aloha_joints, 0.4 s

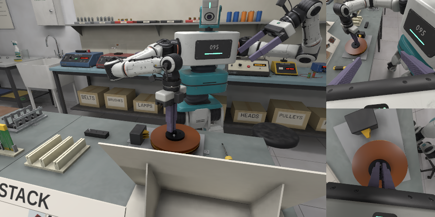R joints 67 60 -62 109 82 -101 10, 432 -303 88, 0 0 -100, -59 81 0, 8. L joints 84 43 -47 107 -49 90 -26, 336 57 354, -27 -70 -66, -96 26 11, 128. Torso joints 384. Base. Camera 1046 -474 463, -89 20 -41, 22 97 -1
[1.464, 0.748, -0.825, 1.859, -0.863, 1.568, -0.453, 1.00, 1.170, 1.042, -1.075, 1.900, 1.430, -1.767, 0.168, 0.06, 0.384, 0.000, 0.000, 0.000]

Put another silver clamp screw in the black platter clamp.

[1.464, 0.746, -0.826, 1.857, -0.864, 1.569, -0.454, 1.00, 1.156, 1.043, -1.081, 1.901, 1.418, -1.751, 0.167, 0.00, 0.384, 0.000, 0.000, 0.000]
